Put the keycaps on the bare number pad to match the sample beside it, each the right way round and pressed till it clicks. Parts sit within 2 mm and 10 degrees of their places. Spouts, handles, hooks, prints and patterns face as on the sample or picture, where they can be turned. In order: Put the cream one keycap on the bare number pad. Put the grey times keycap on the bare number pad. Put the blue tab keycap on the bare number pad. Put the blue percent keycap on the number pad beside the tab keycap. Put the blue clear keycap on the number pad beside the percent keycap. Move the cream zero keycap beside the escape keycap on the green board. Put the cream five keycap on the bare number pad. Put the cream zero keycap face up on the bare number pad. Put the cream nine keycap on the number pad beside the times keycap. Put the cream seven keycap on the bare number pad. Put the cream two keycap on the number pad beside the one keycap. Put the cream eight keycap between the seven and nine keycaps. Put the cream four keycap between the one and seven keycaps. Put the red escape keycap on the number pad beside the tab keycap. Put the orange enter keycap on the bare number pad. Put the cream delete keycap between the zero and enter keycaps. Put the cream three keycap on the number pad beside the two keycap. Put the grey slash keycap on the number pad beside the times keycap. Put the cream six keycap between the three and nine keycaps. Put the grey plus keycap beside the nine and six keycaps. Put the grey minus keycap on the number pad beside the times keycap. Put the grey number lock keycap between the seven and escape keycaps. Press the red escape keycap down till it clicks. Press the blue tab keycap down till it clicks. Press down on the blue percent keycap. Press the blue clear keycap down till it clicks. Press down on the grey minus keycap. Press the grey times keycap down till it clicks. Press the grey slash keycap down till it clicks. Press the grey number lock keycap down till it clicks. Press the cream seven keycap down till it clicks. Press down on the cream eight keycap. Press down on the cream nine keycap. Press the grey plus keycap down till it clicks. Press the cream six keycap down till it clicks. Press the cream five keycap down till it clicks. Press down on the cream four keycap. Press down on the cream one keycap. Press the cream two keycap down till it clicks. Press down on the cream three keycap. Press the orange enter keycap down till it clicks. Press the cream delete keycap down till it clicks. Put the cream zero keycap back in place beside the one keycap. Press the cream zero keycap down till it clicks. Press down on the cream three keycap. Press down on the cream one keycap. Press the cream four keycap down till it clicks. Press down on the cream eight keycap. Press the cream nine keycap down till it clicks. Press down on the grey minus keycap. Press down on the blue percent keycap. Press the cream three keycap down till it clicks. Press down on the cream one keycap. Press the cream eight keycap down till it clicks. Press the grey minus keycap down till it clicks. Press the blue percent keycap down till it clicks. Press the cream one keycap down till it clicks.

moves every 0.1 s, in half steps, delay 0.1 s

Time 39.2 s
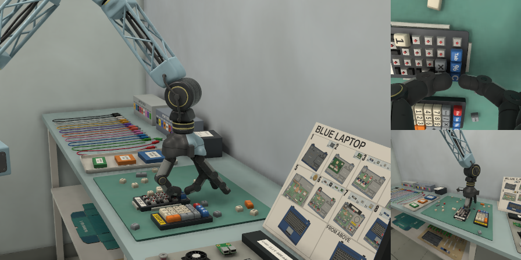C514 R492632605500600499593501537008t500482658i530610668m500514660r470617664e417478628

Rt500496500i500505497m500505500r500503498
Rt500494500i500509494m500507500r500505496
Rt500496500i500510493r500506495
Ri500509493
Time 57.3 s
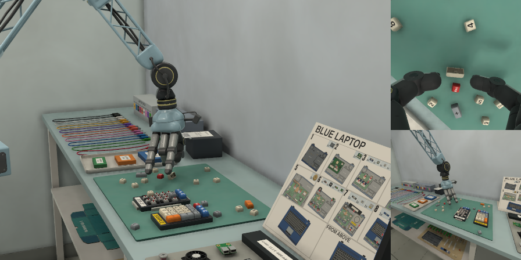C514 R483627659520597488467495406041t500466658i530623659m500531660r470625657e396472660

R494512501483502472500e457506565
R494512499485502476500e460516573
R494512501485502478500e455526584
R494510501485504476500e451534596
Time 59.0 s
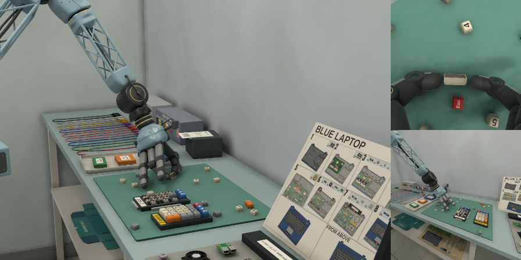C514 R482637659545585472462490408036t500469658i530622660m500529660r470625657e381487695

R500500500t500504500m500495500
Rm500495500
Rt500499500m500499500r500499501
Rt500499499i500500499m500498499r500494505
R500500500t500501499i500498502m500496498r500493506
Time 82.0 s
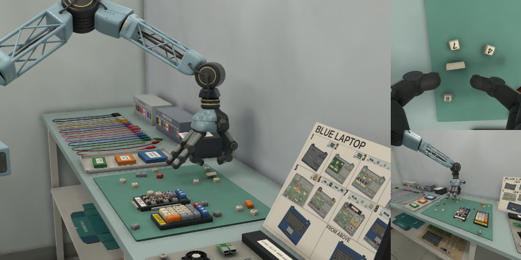C514 R512627662500600496405499469043t500465658i530622659m500532660r470624657e411507690

hold
R500500500502500500500
hold
hold
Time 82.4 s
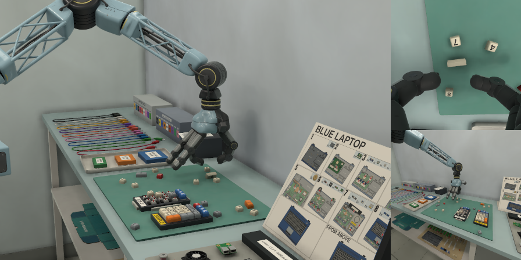C514 R512627662500600500405500469043t500465658i530622659m500532660r470624657e412506688

hold
R500500500504500502500
R500502496517500512500
R501502492535500522500
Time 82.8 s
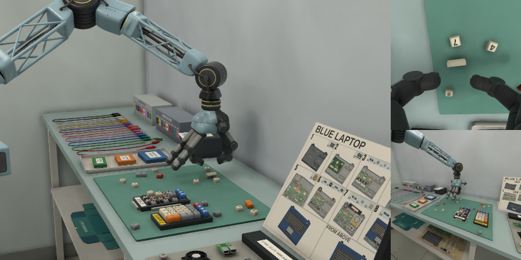C514 R512627662497600505405499469043t500465658i530622659m500532660r470624657e415506684

R505502487545500527500e577520419
R505502489550498529500t500501500e579544431
R503508494550496529500e582554424
R503514492552494528500e584556406
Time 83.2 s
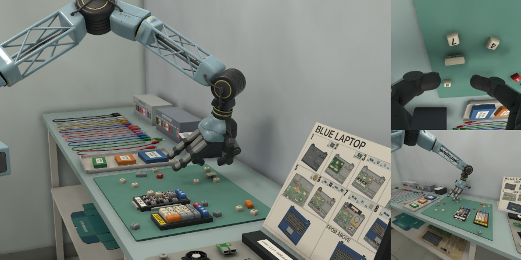C514 R512628661478591535406490466042t500466658i530622659m500532660r470625657e430512669

R503518490551494526500
R501522492540496520500
R502524496526498513500
R500524498
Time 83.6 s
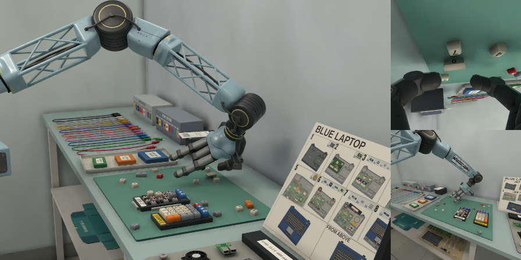C514 R513632660464574557409486460042t500466658i530622659m500532660r470625657e443523654

R500526500
R498520500
R498514500
R500508500
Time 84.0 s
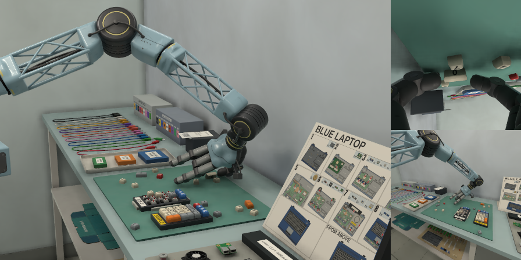C514 R512636660464573558409487460042t500466658i530622659m500532660r470625657e444526653

hold
hold
Rt500504500i500503498m500496500
Rt500505500m500495500
Rt500505500m500495500
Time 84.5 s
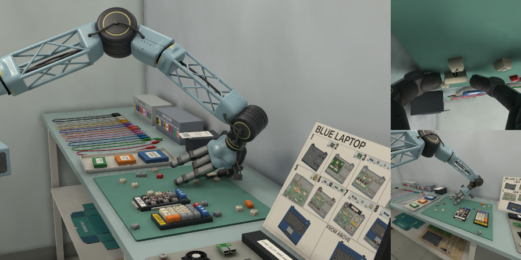C514 R513636660464573558409487460037t500468658i530623658m500529660r470625657e444526653

Rt500504500m500495500
Rt500504500m500495500
Rt500499500m500499500
Rt500500499i500497502m500497498r500497502
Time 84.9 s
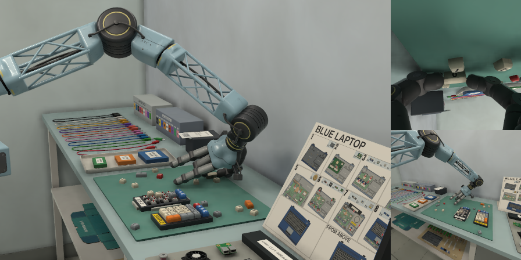C514 R513636660464573558409487460032t500470658i530625657m500525661r470625657e444526653

Ri500493506r500494505
Rt500502499m500496498r500493506
R500502498i500494505m500497499r500494505
Ri500493505r500492506
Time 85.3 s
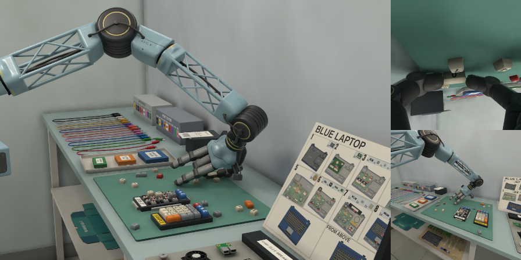C514 R513636660464573558409487460031t500470657i530618662m500525660r470618663e444526653

Ri500493505
R500502500
hold
R500500500
R500496500
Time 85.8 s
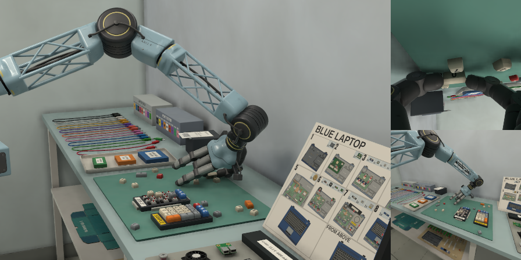C514 R512636659463573557409486460031t500470657i530615665m500524660r470612667e445526653

R500494500
R500492502r500498501
R500490502494498497500t500502500
R502486502481496494500i500499501m500498500
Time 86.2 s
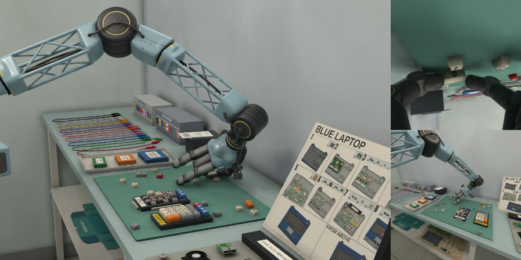C514 R513635659464574556409486460029t500471657i530611667m500523659r470610668e444524653

R502484504467494490500
R505486506450492486500t500502500
R505488508440490483500t500502499m500497499
R505492508437488481500
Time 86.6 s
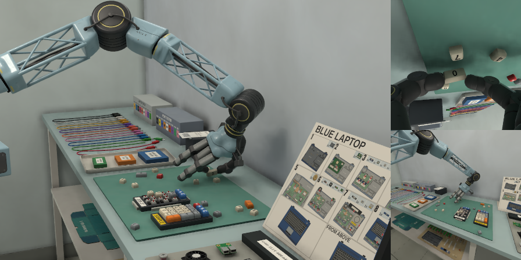C514 R514633660468588534410483460029t500471658i530611668m500524660r470610668e435520669

R505496506437488479500t500502499
R505498506437490477500
R505500507437490477500
R505502507437490475500
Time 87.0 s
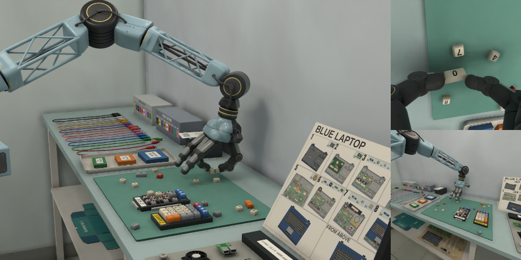C514 R515632660481598491410479462029t500471658i530611668m500524660r470610668e421523691

R505504506437490475500
R503506508437490473500
R505510506436490471500
R505514506441492473500e427618587
